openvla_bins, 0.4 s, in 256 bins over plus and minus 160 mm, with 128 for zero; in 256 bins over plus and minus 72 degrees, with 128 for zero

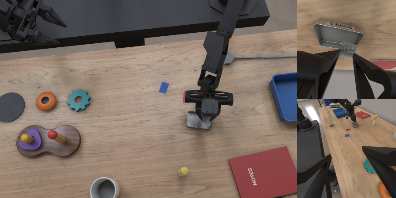R -280 -205 776, 83 36 42, -16 88 -45, 66. L 201 68 860, 6 80 60, 98 7 -18, 27. Camera 894, -3 -34 -94

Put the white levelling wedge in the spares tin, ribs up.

128 128 128 128 128 128 255 127 131 142 127 128 127 65
